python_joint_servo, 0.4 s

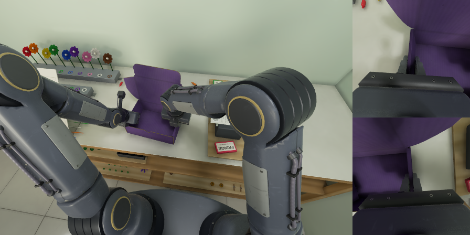R joints -52 49 -14 94 -21 44 61, 447 77 814, 24 -3 -97, -10 -99 0, 9. L joints 6 21 -15 128 -27 -13 -2, 473 290 795, 65 -7 -76, -10 -100 0, 19. Torso joints 398. Base. Camera 45 14 1403, 59 10 -80, 17 -98 0
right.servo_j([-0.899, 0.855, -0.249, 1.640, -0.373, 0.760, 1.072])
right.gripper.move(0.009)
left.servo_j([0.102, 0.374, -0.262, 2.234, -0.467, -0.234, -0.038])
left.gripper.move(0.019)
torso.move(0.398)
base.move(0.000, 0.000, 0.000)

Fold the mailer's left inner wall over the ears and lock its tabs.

right.servo_j([-0.900, 0.856, -0.249, 1.641, -0.373, 0.758, 1.073])
right.gripper.move(0.007)
left.servo_j([0.104, 0.377, -0.266, 2.226, -0.465, -0.234, -0.042])
left.gripper.move(0.008)
